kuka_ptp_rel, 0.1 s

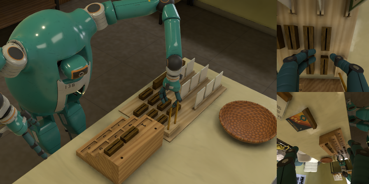R joints 71 119 -56 111 136 -69 -144, 379 -391 1094, 22 42 -88, -89 45 -1, 126, tips 0 -75 146, 12 74 147, -12 74 147. L joints 102 75 -114 105 -84 54 46, 448 317 839, 1 0 -100, 100 -1 1, 36, tips 0 27 145, 12 -26 146, -12 -26 146. Torso joints 467. Base. Camera 1138 -867 2025, -46 62 -64, 77 63 5

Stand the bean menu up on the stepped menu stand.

R: PTP_REL {A1 0.02, A2 0.07, A3 0.01, A4 0.07, A5 0.03, A6 0.02, A7 0.01}
L: PTP_REL {A1 -1.09, A2 -0.03, A3 -0.30, A4 -1.71, A5 0.46, A6 -0.92, A7 -1.97}
L: GRIP(36.0)
